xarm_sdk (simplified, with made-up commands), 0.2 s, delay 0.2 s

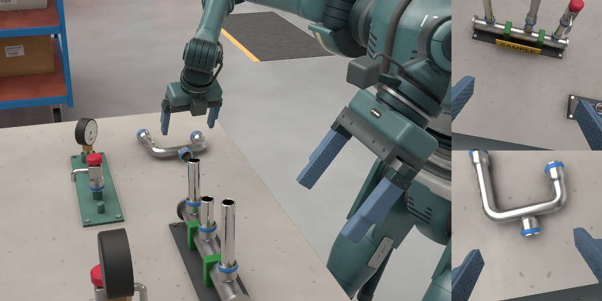R 328 -409 102, -7 -43 -90, -99 16 0, 99. L 531 300 316, 57 -15 -80, -26 -97 0, 110. Base. Camera 954 764 669, -48 -77 -43, -85 52 1
right.set_servo_cartesian([328.3, -409.0, 102.5, -179.8, -25.7, -99.2])
right.set_gripper_position(764)
left.set_servo_cartesian([530.6, 300.2, 315.7, 180.0, -36.5, -15.0])
left.set_gripper_position(850)
base.move(0.0, 0.0, 0.0)

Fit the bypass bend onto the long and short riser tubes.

right.set_servo_cartesian([323.7, -430.7, 58.8, -179.8, -36.6, -99.3])
right.set_gripper_position(369)
left.set_servo_cartesian([530.5, 300.3, 315.4, 180.0, -36.5, -15.0])
base.move(-0.1, 0.0, 0.0)
